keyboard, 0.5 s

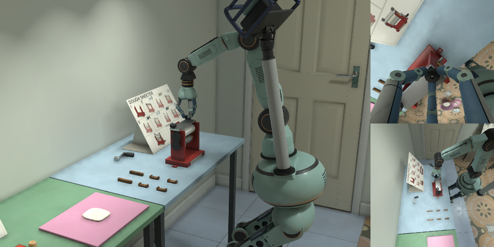R 9 637 2157, 1 100 -1, 96 -1 -27, 25, tips 0 -20 146, 17 9 146, -19 10 146. Base. Camera 835, 0 30 95, 100 1 0

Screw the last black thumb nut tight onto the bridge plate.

> f1 w1 q41 z9 thumb 0 -24 10 index 32 13 17 middle -30 19 17
